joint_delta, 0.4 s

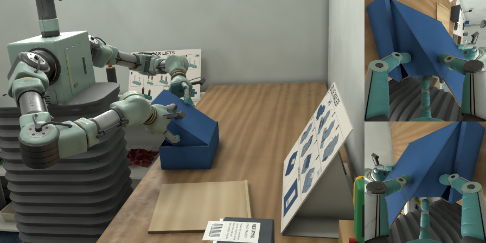R joints 51 59 -60 123 -100 49 -19, 439 -103 141, 21 82 -54, -46 -40 -79, 62, tips 0 -38 146, 33 20 146, -34 19 147. L joints 47 58 -55 122 -99 53 -22, 440 110 141, 21 -82 -54, 46 -41 79, 61, tips 0 38 146, 34 -20 147, -34 -19 147. Torso joints 344. Base. Camera 759 -1398 583, -20 93 -30, 98 18 -9

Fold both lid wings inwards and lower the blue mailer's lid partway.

R532490490477527557473511t500492500i508503500m495504500 L500498499499501500499499t500500501i500501500m500500500 B500500500
